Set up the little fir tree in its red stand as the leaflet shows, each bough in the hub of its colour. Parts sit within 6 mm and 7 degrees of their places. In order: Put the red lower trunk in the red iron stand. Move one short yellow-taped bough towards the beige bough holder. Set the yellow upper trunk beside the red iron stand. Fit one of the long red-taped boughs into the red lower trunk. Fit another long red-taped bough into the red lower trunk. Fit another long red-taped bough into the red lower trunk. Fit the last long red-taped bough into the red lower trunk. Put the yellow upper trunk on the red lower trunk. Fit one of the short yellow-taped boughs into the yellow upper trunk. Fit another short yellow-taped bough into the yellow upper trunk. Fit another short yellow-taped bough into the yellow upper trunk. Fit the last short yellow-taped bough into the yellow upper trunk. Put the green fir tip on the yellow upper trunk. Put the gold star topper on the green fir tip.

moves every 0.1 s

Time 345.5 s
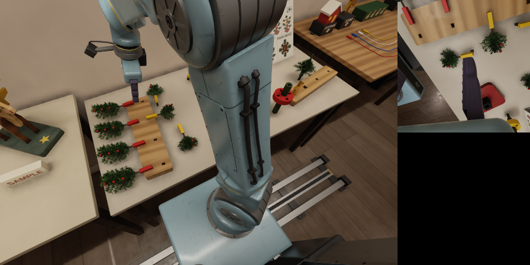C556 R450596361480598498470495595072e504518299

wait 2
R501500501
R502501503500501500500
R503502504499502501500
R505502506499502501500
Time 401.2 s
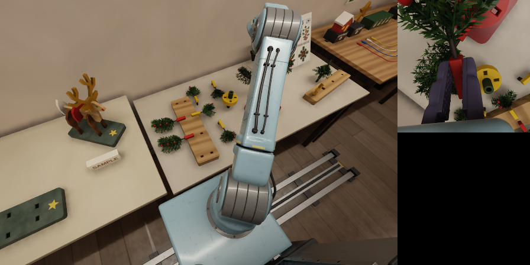C556 R577641435531595497499497400013e549560364

R529502504500481500500
R528502503500481500500
R528502503501481500500
R528502504501481500500
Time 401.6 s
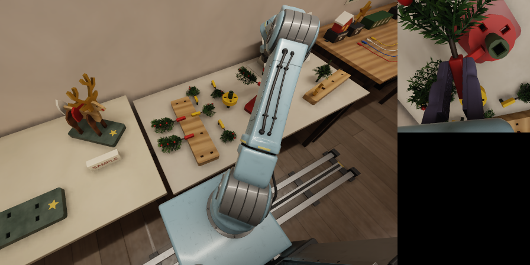C556 R591642437530595507531497405013e558560361

R528504504500481500500
R528508503500481499500
R526519501500481499500
R522529499500482500500
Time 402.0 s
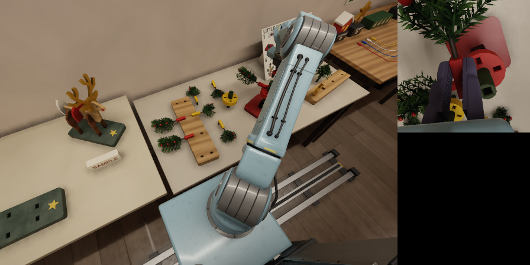C556 R603646438528595516557497418013e568564359

R512528497500486500500
R505521494501490500500
R500510496501495500500
hold
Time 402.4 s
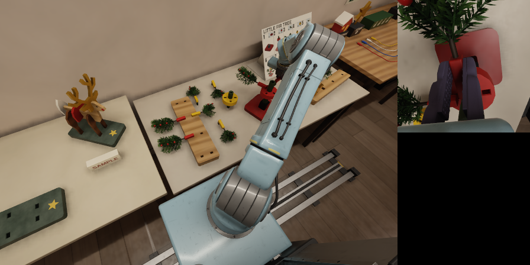C556 R606655436525595520569497428013e574567358

hold
hold
R497501498
R494503496
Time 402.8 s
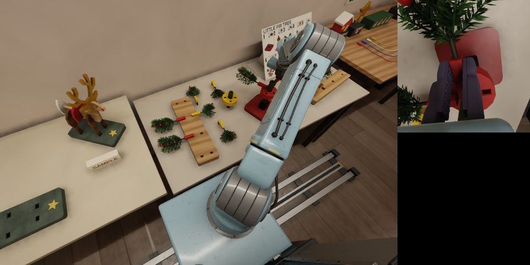C556 R605656436525595520569497428013e574567358

R494504495
R495506495
R497507497500499500500
R499508499
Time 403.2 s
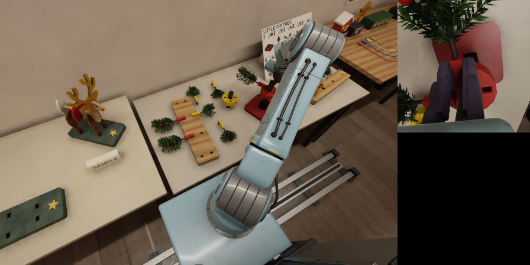C556 R603658434525595520570497428013e573566358

R500511500
R500513500
R500511499
R500506500
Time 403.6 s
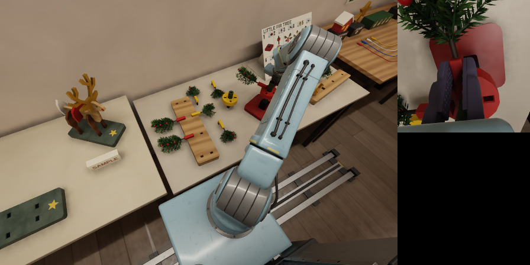C556 R603663434525595520570497429013e573569359

R500502500
hold
hold
R500502500500500499531
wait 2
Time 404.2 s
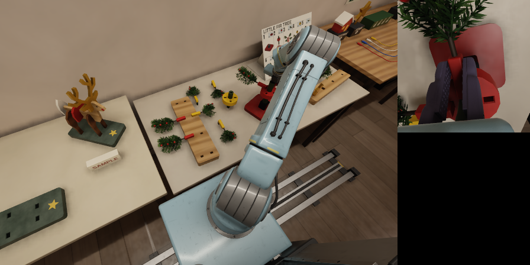C556 R603664434525595520570497429019e573569360

hold
hold
hold
R501498499
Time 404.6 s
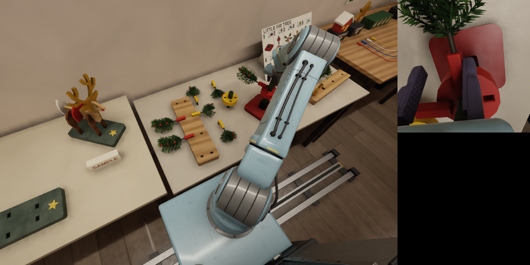C556 R603664434525595520570497429044e573569360

R501496498
R500489496
R499477493
R499464493
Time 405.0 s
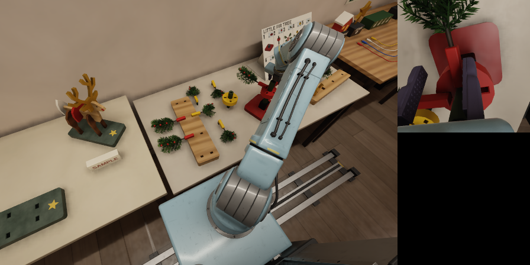C556 R603659432526595520570496429044e573565357

R499453495
R498448497
R499446499
R500454500
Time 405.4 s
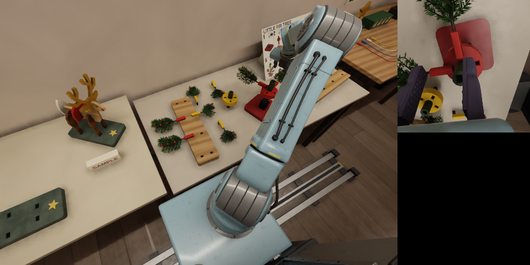C556 R603640431526594521570497429044e570554350

R500466500
R500481500499500501500
hold
hold
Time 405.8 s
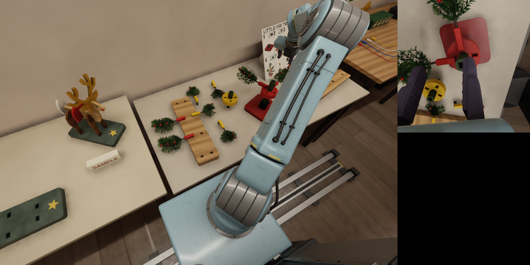C556 R603627431525595520570497429044e569550348

hold
R500500500
R499500500
R496502501500501500500
R491505501499501500500
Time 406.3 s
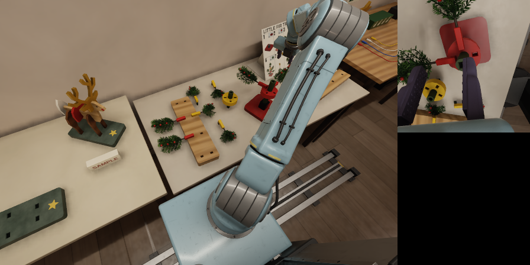C556 R603627431525595520570497429044e569550348

R485509502498502500500e497503505
R478513502497503501500e496504507
R472516503497503501500e491505510
R465519503496503500500e487506512
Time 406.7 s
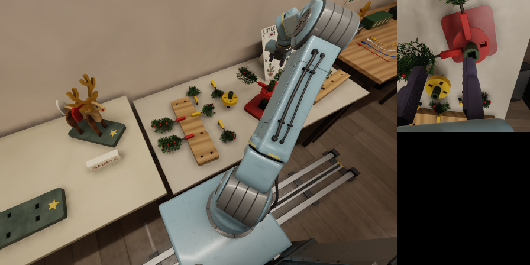C556 R593633432525596515567495426044e566552351

R460521502495504500500e485507514
R456523501495505499500e483508515
R451525498495506498500e480509516
R446526496495506497500e477510517
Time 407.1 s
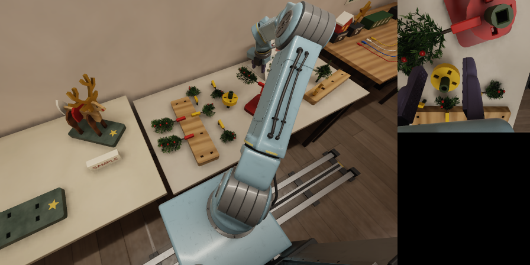C556 R577642432526596507562489423044e559556358

R445525494495506496500e475511517
R443527492496506495500e473512517
R442526490497506493500e470512516
R441526486498505492500e467513516
